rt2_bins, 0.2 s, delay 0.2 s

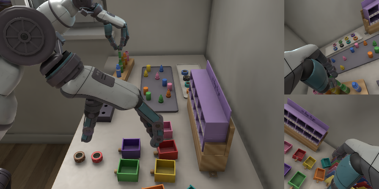R 684 -154 228, 0 0 -100, 100 0 0, 119, tips 21 -14 152, 30 130 154, 6 130 155. L 601 505 173, 5 1 -100, -98 -17 -5, 1, tips 22 -44 153, 34 -64 155, 9 -67 155. Base. Camera 752 -498 554, -4 83 -55, 100 2 -4

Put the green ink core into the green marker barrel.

0 128 128 128 128 128 128 0 128 128 128 128 128 128 128 128 128 128 128 125 128 127 128 255 128 128 128 128 128 128 128 128 128 128 128 128
